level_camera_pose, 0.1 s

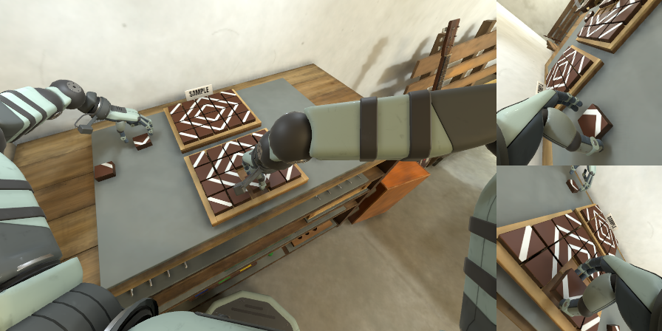R 21 440 303, 15 99 -6, -45 12 88, 45, tips 13 9 104, 20 67 105, 5 67 105, -8 36 47. L -362 470 494, 0 100 0, -85 0 -52, 65, tips 13 -1 105, 20 -78 106, 5 -78 106, -9 -34 56. Base. Camera 522, 0 79 62, 100 0 0
R505610326515599494455512588045t500500500i500500500m500500500r500500500 L409618374500600500415500448065t500500500i500500500m500500500r500500500 B500500500

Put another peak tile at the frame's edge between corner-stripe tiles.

R505610326515599494455512588030t501517498i499492499m501492498 L410617374500600500415500448065m500499500r500500499
